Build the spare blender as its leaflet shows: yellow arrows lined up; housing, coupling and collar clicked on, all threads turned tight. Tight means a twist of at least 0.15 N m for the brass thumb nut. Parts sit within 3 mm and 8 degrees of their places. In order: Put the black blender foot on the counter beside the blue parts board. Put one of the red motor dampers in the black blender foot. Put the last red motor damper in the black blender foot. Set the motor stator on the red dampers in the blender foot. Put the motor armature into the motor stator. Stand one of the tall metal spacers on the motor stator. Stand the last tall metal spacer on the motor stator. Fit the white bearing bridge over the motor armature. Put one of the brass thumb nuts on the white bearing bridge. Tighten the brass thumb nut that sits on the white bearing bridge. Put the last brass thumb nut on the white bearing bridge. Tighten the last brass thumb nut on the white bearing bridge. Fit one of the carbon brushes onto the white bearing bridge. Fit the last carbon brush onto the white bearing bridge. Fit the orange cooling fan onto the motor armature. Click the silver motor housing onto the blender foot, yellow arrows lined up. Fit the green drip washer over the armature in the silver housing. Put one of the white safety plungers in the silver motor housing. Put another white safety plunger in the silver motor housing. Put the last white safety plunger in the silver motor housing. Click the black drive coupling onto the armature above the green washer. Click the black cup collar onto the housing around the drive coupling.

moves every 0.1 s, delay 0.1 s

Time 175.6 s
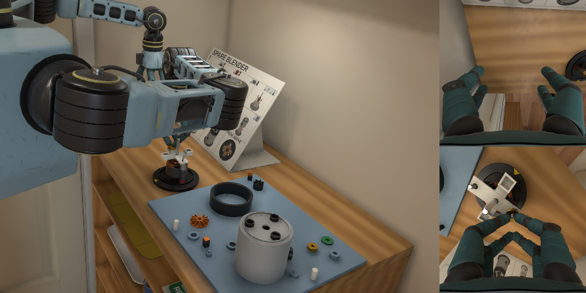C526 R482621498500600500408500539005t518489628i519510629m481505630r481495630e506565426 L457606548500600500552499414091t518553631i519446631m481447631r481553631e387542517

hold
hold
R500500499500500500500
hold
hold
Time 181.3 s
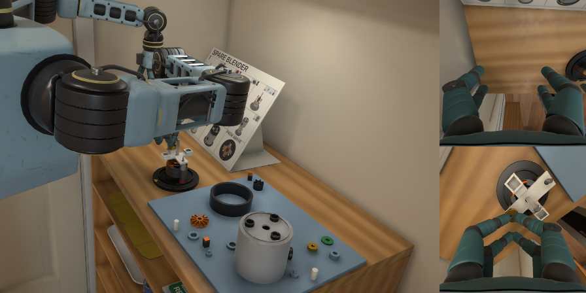C526 R475621495500600500472500404005t518489628i519510629m481505629r481495630e506562425 L457606548500600500551499414091t518553631i519446631m481447631r481553631e387542517

R502502502501527501500
R502502502501527501500
R502502502501527500500
R502502502500526500500
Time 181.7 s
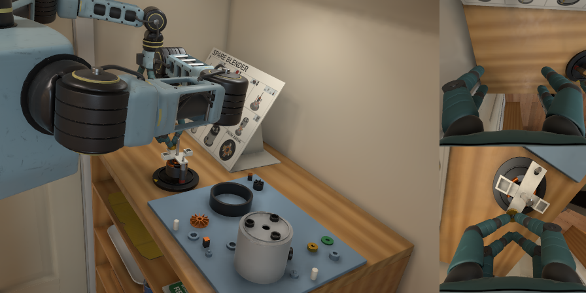C526 R476621497500600500445500416005t518489628i519510629m481505629r481495630e506563426 L457606548500600500552499414091t518553631i519446631m481447631r481553631e387542517

R503502502500526500500
R503502502500527501500
R503502502501527500500
R503502501501526500500
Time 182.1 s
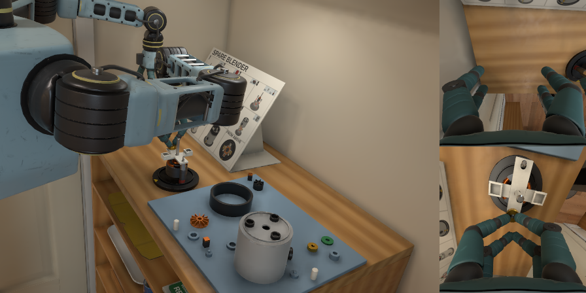C526 R477621498500600499424500435005t517489628i519510629m481505629r481495630e505563427 L457606548500600500552499414091t518553631i519446631m481447631r481553631e387542517

R503502501501522500500
R502502500500517500500
R502502500500513500500
R501502500501511500500
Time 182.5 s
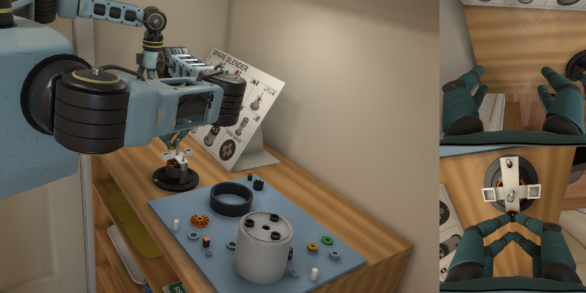C526 R478621498500600500410500457005t517489628i519510629m481505629r481495630e505563427 L457606548500600500552499414091t518553631i519446631m481447631r481553631e387542517

R501502500501510500500
R501502499501510500500
R502502500500510500500
R502502500500510500500
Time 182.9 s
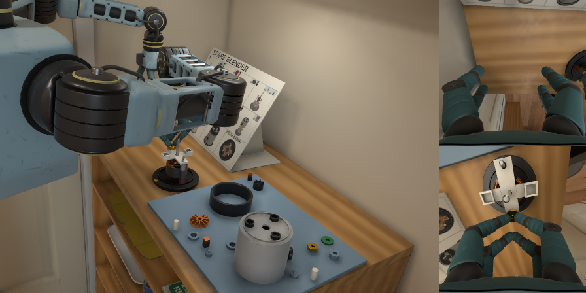C526 R478621498500600500406500467005t517489628i519510629m481505629r481495630e505563427 L458606548500600500551499414091t518553631i519446631m481447631r481553631e387542517

R501502499501509500500
R501502499501509500500
R502502499501510500500
R500500499500499500500
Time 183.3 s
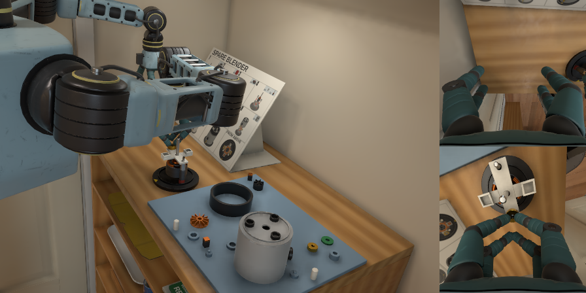C526 R479621498500600500403500476005t517489628i519510629m481505629r481495630e505563427 L457606548500600500552499414091t518553631i519446631m481447631r481553631e387542517

hold
hold
hold
hold
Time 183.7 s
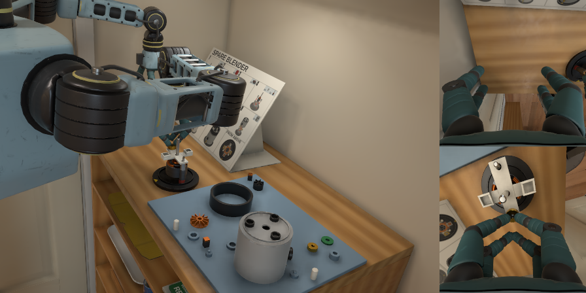C526 R479621499500600499404500474005t518489628i519510629m481505629r481495630e505563427 L457606548500600499552499414091t518553631i519446631m481447631r481553631e387542517

R501500499501504500500
R501501499501508500500
R502501499501511500500
R502502499501512500500
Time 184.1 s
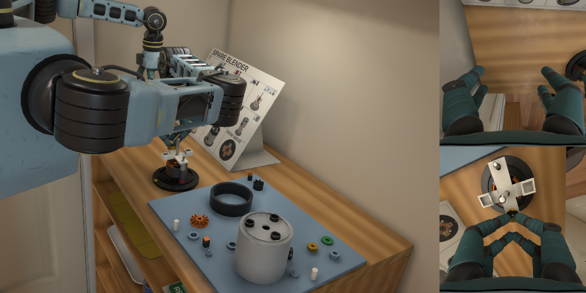C526 R479621499500600500402500478005t517489628i519510629m481505629r481495630e505563426 L457606548500600500552499414091t518553631i519446631m481447631r481553631e387542517

R502502499501510500500
hold
R501502499500503500500
hold
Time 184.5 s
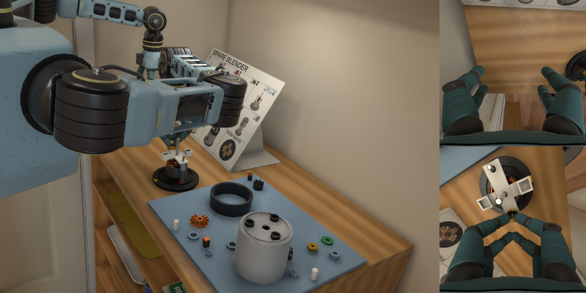C526 R479621499500600500401500486005t517489628i519510629m481505629r481495630e505564426 L457606548500600500552499414091t518553631i519446631m481447631r481553631e387542517

hold
R500502499
Rt501518490i500470480m500470477r500530476
R500501499t501503498i500489493m500490492r500510492
R500498499t501485503i500513502m500518501r500482501
R500493499t501478503i500523503m500528502r500472502
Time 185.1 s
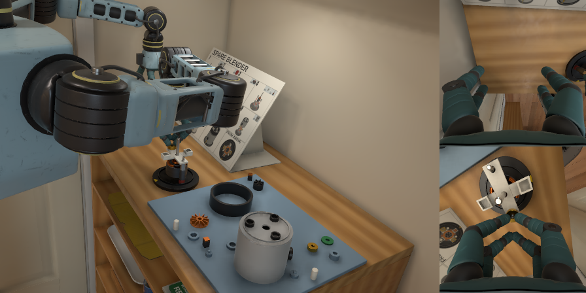C526 R479621499500600500401500487005t517488628i519510628m481505629r481494629e505564426 L457606548500600499552499414091t518553631i519446631m481447631r481553631e387542517

R501484498t501475503i500527503
R500474497t501486501i500517501
R502469495500499500500t500496500i500506500
R504469493t500501500
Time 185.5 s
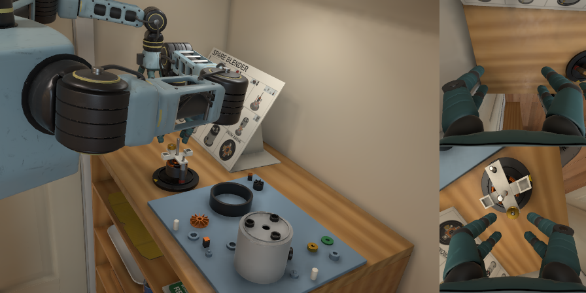C526 R479618499500600500401500488051t519465631i519533631m481530631r481470631e506562426 L458606548500600499552499414091t518553631i519446631m481447631r481553631e387542517

R512474485500496500500t500502500
R522481476500492500500m500501500
R533489464500486500500
R541496455500480500500
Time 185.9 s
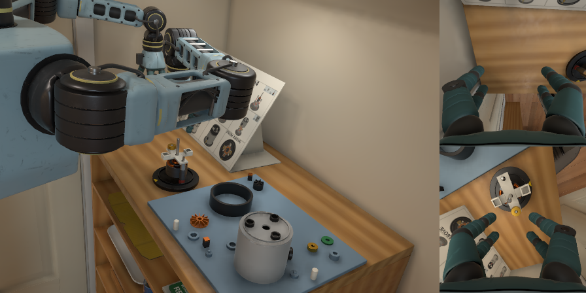C526 R483609495500600500401500484051t519466631i519533631m481533631r481467631e510558423 L457606548500600499552499414091t518553631i519446631m481447631r481553631e387542517

R545501450500475500500
R547504447499472500500
R548506447499469500500
R548506447499466500500
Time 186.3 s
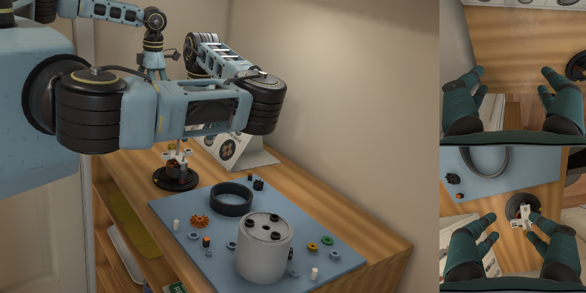C526 R497608481500600501408501460050t519467631i519533631m481533631r481467631e521558408 L458606548500600499552499414091t518553631i519446631m481447631r481553631e387542517

R548506447499464500500
R548506446499462500500
R548506446499462500500
R548506446499462500500
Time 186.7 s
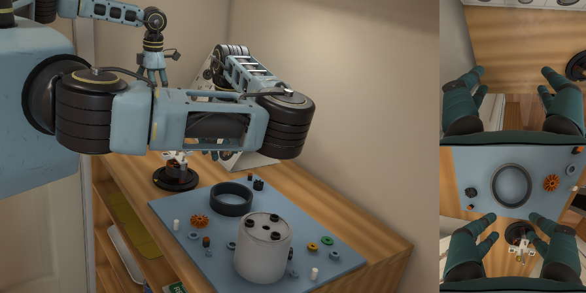C526 R514610465500600501431501428050t519467631i519533631m481533631r481467631e529559389 L458606548500600499552499414091t518553631i519446631m481447631r481553631e387542517

R548506447499462500500
R548506447499462500500
R548506448499462500500
R547506448500464499500
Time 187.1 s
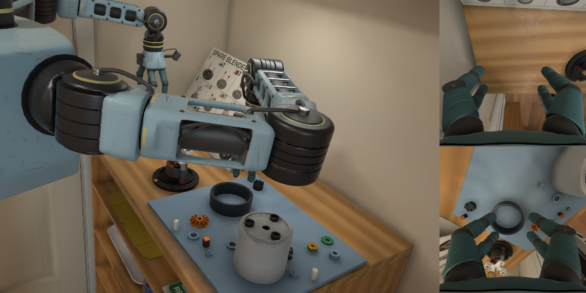C526 R532612447499600501472501404050t519467631i519533631m481533631r481467631e530559368 L458606548500600499552499414091t518553631i519446631m481447631r481553631e387542517

R547508448500466499500
R546511449500468499500
R543516452500471499500
R538523457500475500500
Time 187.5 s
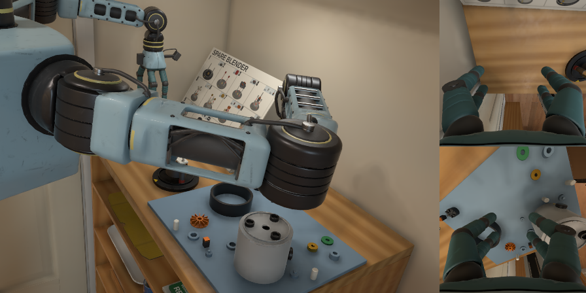C526 R547615433500600501506501400050t519467631i519533631m481533631r481467631e528559358 L458606548500600500552499414091t518553631i519446631m481447631r481553631e387542517

R531531465500480499500
R523538474500485499500
R514539483499490499500
R507534491
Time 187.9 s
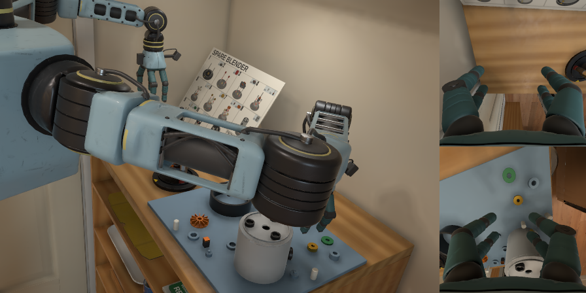C526 R559626420499600501532501405050t519467631i519533631m481533631r481467631e526561351 L458606548500600500552500414091t518553631i519446631m481447631r481553631e387542517

R502525497
hold
hold
R498501499
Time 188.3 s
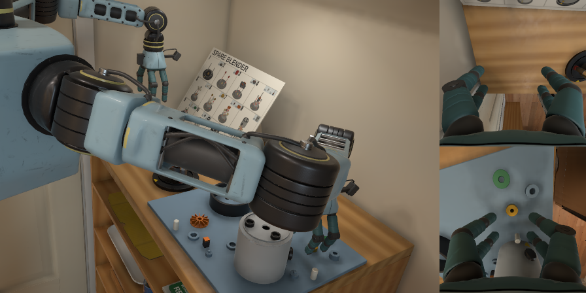C526 R561634419500600500535500406050t519467631i519533631m481533631r481467631e527562352 L458606548500600500551500414091t518553631i519446631m481447631r481553631e387542517

hold
hold
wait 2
R498499501
hold
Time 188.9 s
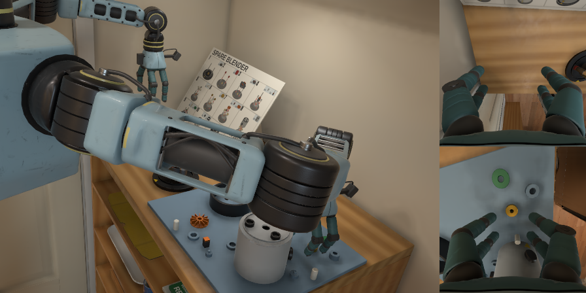C526 R561634419500600500535500406050t519467631i519533631m481533631r481467631e527562352 L458606548500600500552500414091t518553631i519446631m481447631r481553631e387542517

hold
hold
hold
R499507500t500505500i500495500m500495500r500505500
R500515500e502501506
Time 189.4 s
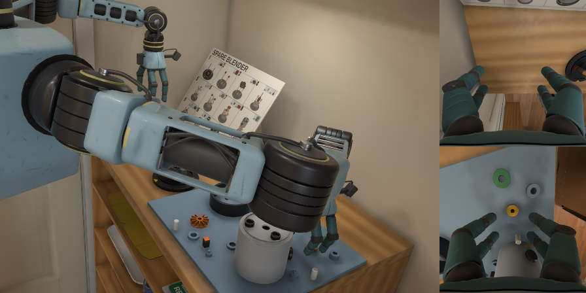C526 R560634419500600500535500406050t519467631i519533631m481533631r481467631e527562352 L458606548500600500552500414091t518553631i519446631m481447631r481553631e387542517

R500518500t500505500i500495500m500495500r500505500
R500514500t500505500i500495500m500495500r500505500
R499508500t500505500i500495500m500495500r500505500
Rt500505500i500495500m500495500r500506500
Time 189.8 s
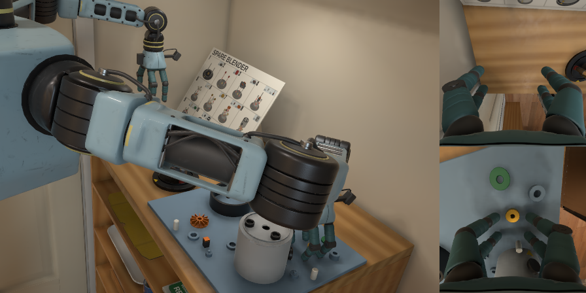C526 R561640419500600500535500406036t519474631i519527631m481526631r481474631e527563354 L458606548500600500552500414091t518553631i519446631m481447631r481553631e387542517

Rt500505500i500495500m500495500r500506500
Rt500505500i500495500m500495500r500506500
Rt500505500i500495500m500495500r500506500
Rt500505500i500495500m500495500r500506500
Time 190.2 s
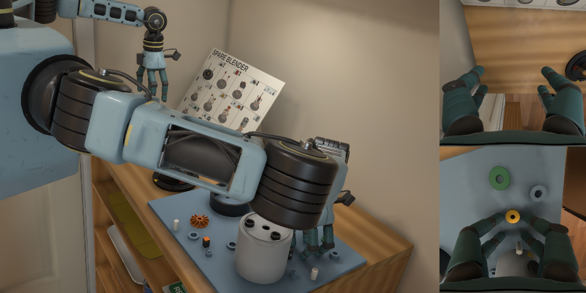C526 R561640419500600500535500406026t519479631i519522631m481521631r481480631e527563354 L458606548500600500552500414091t518553631i519446631m481447631r481553631e387542517

Rt500505500i500495500m500495500r500506500
Rt500505500i500495500m500495500r500506500
R499500499t500501500i500499500m500495500r500506500
Rm500495500r500506500
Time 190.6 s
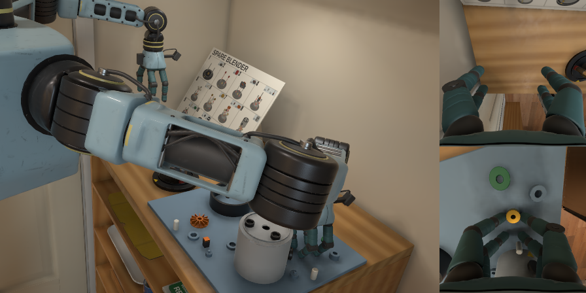C526 R561640419500600500535500406019t519483632i519519632m481516631r481486631e527563354 L458606548500600500552500414091t518553631i519446631m481447631r481553631e387542517

Rm500495500r500506500
Rm500495500r500506500
Rm500495500r500505500
Rm500495500
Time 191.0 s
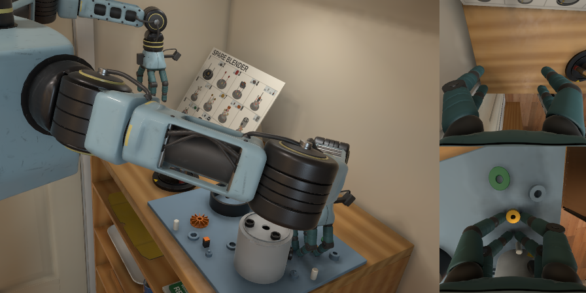C526 R561640419500600500535500406020t519483631i519519631m481510631r481493631e527563354 L458606548500600500552500414091t518553631i519446631m481447631r481553631e388542517

Rm500495500
Rt500505498i500493497m500495497r500506497
Rt500509497i500486495m500489494r500512494
Rt500512496i500482493m500485492r500517491
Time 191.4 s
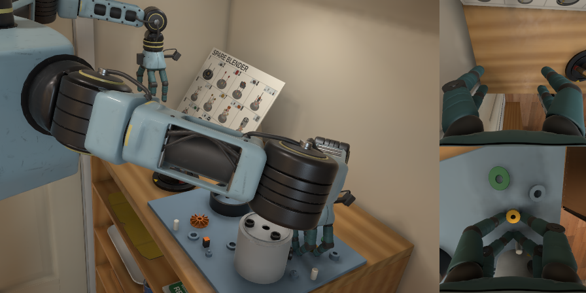C526 R561640419500600500535500406018t519483631i519518631m481507631r481495631e527563354 L458606548500600500552500414091t518553631i519446631m481447631r481553631e388542517

Rm500485492
Rt500511496
R499495500
R498486500
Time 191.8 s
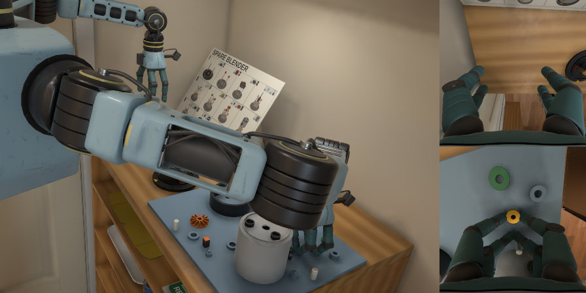C526 R561640419500600500535500406017t519484631i519517631m481507630r481496631e527563354 L458606548500600500552500414091t518553631i519446631m481447631r481553631e387542517

R494476503501497500500
R488470510500492500500
R478470519500483500500
R469472528500472500500
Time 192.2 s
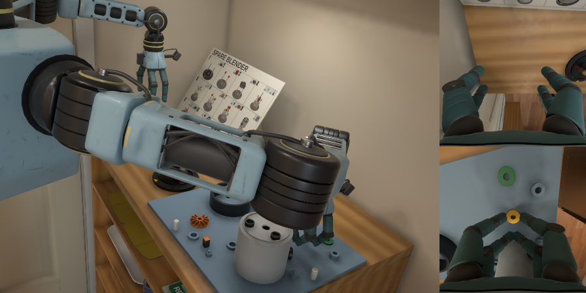C526 R559633421500600500539500408017t519484631i519517631m481507630r481496631e527562352 L458606548500600500552500414091t518553631i519446631m481447631r481553631e387542517

R463477534500463500500
R461482536500457500500
R462485535500455500500
R464487533500454500500
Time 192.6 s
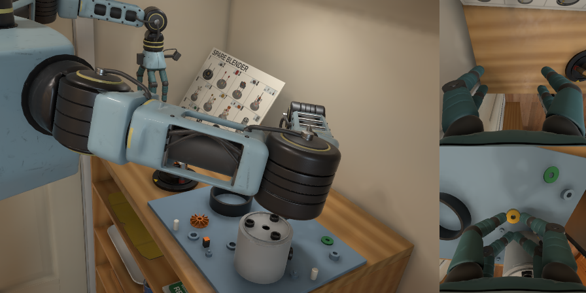C526 R547626431500600500572500431017t519484631i519517631m481507630r481496631e528561356 L458606548500600500552500414091t518553631i519446631m481447631r481553631e388542517

R466488531500455500500
R468488530500455500500
R469489529500454501500e505496528
R469489528500454501500e504497527
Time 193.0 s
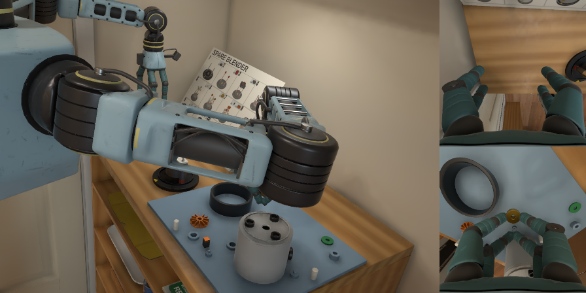C526 R536622441501600500597499476017t519484631i519517631m481507630r481496631e529561364 L458606548500600500552500414091t518553631i519446631m481447631r481553631e387542517

R469490527500454500500e503498528
R469490527500455500500e502499529
R469489527501455500500e501499530
R470489528501455500500e500499532
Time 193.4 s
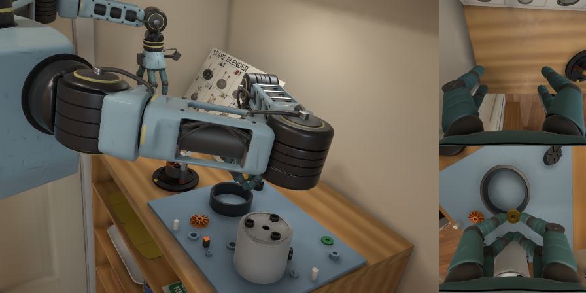C526 R525619451501600500594500533017t519484631i519517631m481507630r481496631e530560375 L458606548500600500552500414091t518553631i519446631m481447631r481553631e387542517

R469489528501454501500e499498533
R468489529500454500500e498497534
R467489530500454500500e496497537
R466488531500454500500e494497539
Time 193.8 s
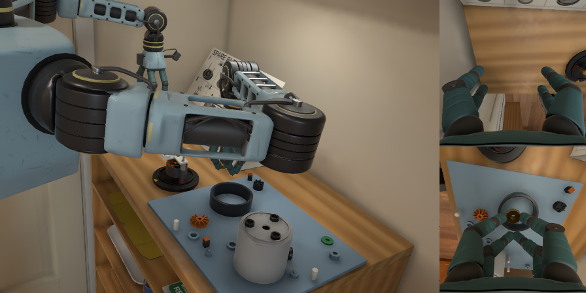C526 R514615460500600500566500576017t519484631i519517631m481507630r481496631e529559385 L458606548500600500552500414091t518553631i519446631m481447631r481553631e387542517

R464488534500455500500e492497540
R460488536500455501500e489494544
R460491536500460500500e486496545
R463497533501466500500
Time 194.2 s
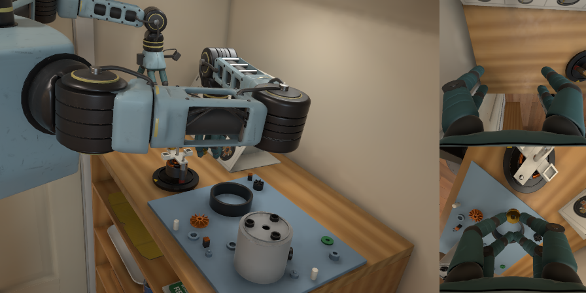C526 R502612472500600500521500598017t519484631i519517631m481507630r481496631e526558399 L458606548500600500552500414091t518553631i519446631m481447631r481553631e387542517

R471505526501477500500
R481513517501487500500
R490514508
R495510503
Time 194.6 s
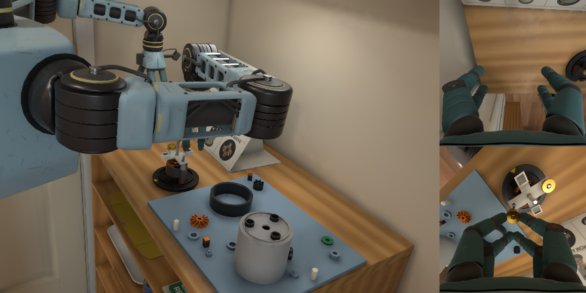C526 R494615479501600500501500600017t519484631i519517631m481507630r481496631e522559407 L457606548500600500552499414091t518553631i519446631m481447631r481553631e387542517

hold
R499501499
hold
hold
hold
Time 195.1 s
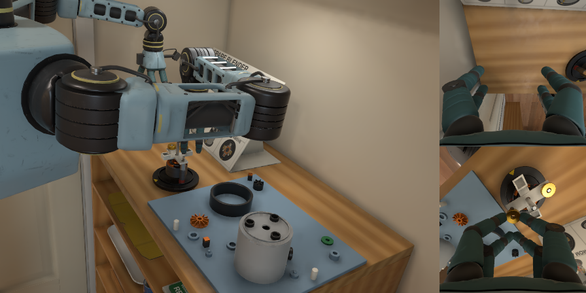C526 R494616479500600500501500600017t519484631i519517631m481507630r481496631e522560407 L458606548500600499552499414091t518553631i519446631m481447631r481553631e387542517

hold
R500500498
R501500497
hold
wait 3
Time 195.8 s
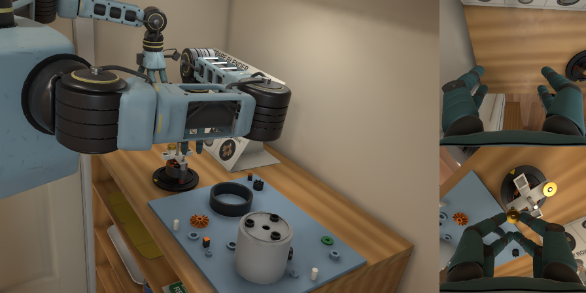C526 R494616479500600500501500600017t519484631i519517631m481507630r481496631e522560407 L458606548500600499552499414091t518553631i519446631m481447631r481553631e387542517

R499502499
R499505498
R499507498500500499500
R499508498
R499508498500500499500
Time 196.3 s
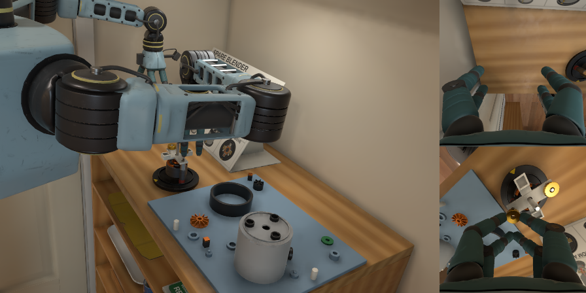C526 R494618478501600500501500600017t519484631i519517631m481507630r481496631e522560407 L458606548500600499552499414091t518553631i519446631m481447631r481553631e387542517

R499508498
R499508499
R500508499
hold
